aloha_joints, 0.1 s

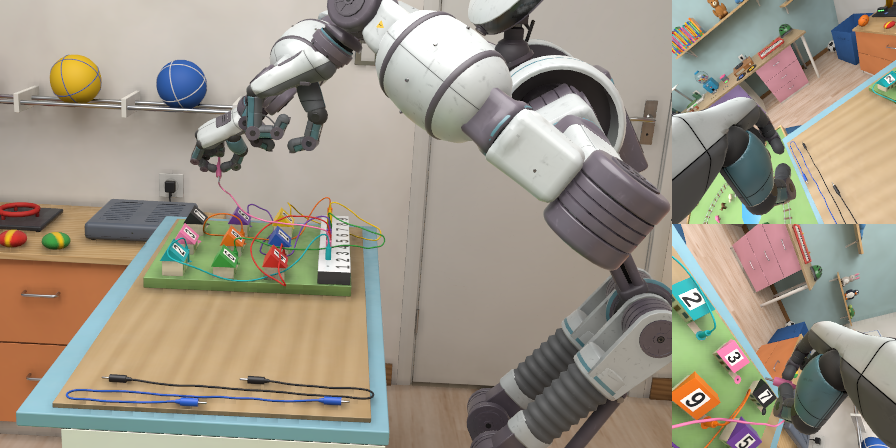R joints 143 37 -121 114 54 -78 63, 761 -175 222, 9 -52 -85, 98 18 0, 0, tips 25 45 133, 27 72 135, 9 55 79. L joints -3 84 65 128 85 -87 33, 523 457 407, 0 0 -100, -100 0 0, 7, tips 24 -38 133, 26 -78 135, 8 -54 93. Torso joints 412. Base. Camera 324 1766 688, 8 -96 -28, -99 -10 5
[-0.057, 1.473, 1.129, 2.239, 1.492, -1.520, 0.579, 0.06, 0.024, -0.038, 0.133, 0.026, -0.078, 0.135, 0.008, -0.054, 0.093, 2.494, 0.643, -2.105, 1.982, 0.940, -1.370, 1.098, 0.00, 0.025, 0.045, 0.133, 0.027, 0.072, 0.135, 0.009, 0.055, 0.079, 0.412, 0.000, 0.000, 0.000]

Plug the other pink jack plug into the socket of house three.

[-0.057, 1.473, 1.128, 2.238, 1.492, -1.519, 0.578, 0.06, 0.024, -0.039, 0.133, 0.026, -0.078, 0.135, 0.009, -0.054, 0.092, 2.442, 0.601, -2.151, 1.866, 0.899, -1.385, 1.115, 0.00, 0.026, 0.052, 0.130, 0.028, 0.065, 0.131, 0.009, 0.056, 0.079, 0.412, 0.000, 0.000, 0.000]
